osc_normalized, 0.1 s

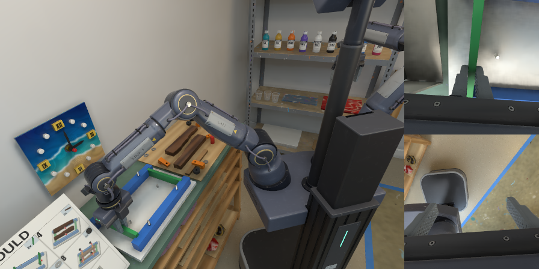R 312 -316 1136, 0 0 -100, 0 -100 0, 110. L -71 719 932, 0 0 -100, 78 -62 0, 11. Base. Camera -591 507 1591, 82 -12 -56, -20 -98 -7

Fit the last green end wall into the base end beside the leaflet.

[0.000, 0.000, 0.000, 0.000, 0.000, 0.000, -1.00, 0.000, 0.000, -0.015, 0.000, 0.000, 0.000, 1.00, 0.000, 0.000, 0.000]
